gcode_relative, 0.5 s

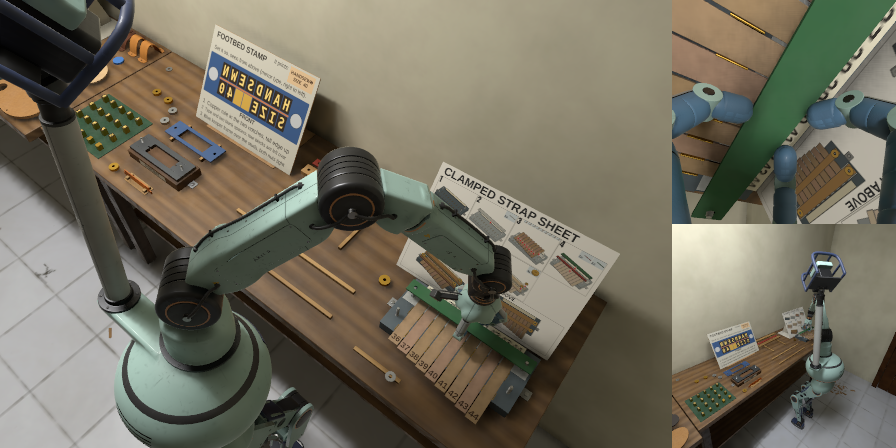R 377 -415 882, 10 0 -99, 99 -1 10, 40, tips 0 -32 133, 22 14 132, -22 14 132. Base. Camera -245 -525 1954, 48 39 -79, 63 -77 0

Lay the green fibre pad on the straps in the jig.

G91 G1 X0.4 Y1.9 Z-0.4 A0.0 B0.0 C0.0 S36.0
